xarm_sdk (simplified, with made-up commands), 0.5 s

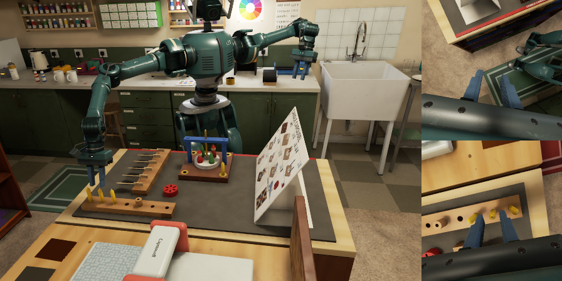R 420 -700 119, 20 -17 -96, -64 -77 0, 28. L 400 272 330, 8 -31 -95, -97 -26 0, 32. Base. Camera 1396 -754 734, -78 42 -47, 50 87 -5
right.set_servo_cartesian([419.8, -700.0, 119.1, 179.9, -15.4, -39.9])
right.set_gripper_position(217)
left.set_servo_cartesian([400.4, 272.2, 330.3, 180.0, -18.6, -75.1])
left.set_gripper_position(249)
base.move(0.0, 0.0, 0.0)

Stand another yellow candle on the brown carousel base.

right.set_servo_cartesian([420.4, -699.7, 93.9, 179.9, -15.5, -39.8])
left.set_servo_cartesian([400.6, 272.1, 330.1, 180.0, -18.5, -75.1])
base.move(0.0, -0.1, 0.0)
